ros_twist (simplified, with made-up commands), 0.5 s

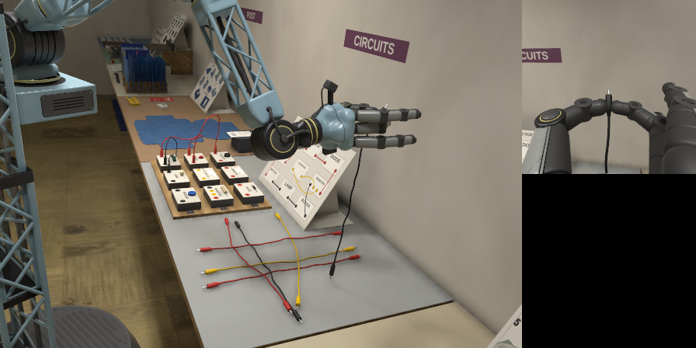R 495 -790 472, 92 -37 16, -37 -93 -4, 4, tips 0 -14 158, 30 98 175, 0 13 160, -30 94 177. Base. Camera -431 -1201 712, 72 58 -39, 65 -75 8

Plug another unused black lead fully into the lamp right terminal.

twist: {linear: {x: -0.003, y: 0.003, z: 0.060}, angular: {x: 0.00, y: -0.03, z: 0.06}}
gripper: {position: 0.000}
thumb: {thumb_x: 0.000, thumb_y: -0.015, thumb_z: 0.009}
index: {index_x: 0.000, index_y: -0.006, index_z: 0.002}
middle: {middle_x: 0.000, middle_y: 0.026, middle_z: 0.019}
ring: {ring_x: 0.000, ring_y: -0.005, ring_z: 0.000}
cmd_vel: {linear: {x: 0.000, y: 0.000}, angular: {z: 0.000}}
